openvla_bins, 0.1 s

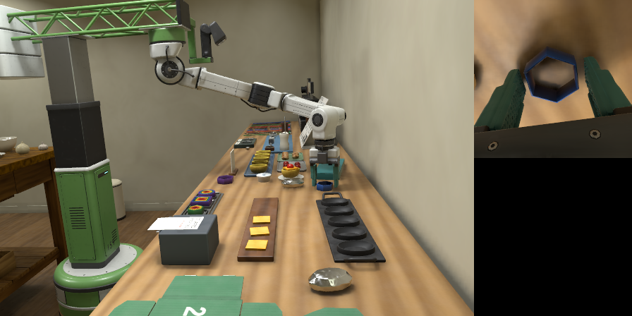R 307 87 1324, 7 98 19, 91 2 -41, 64. Base. Camera 386, -6 -98 -20

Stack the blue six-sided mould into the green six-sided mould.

128 128 128 128 128 128 131 128 128 128
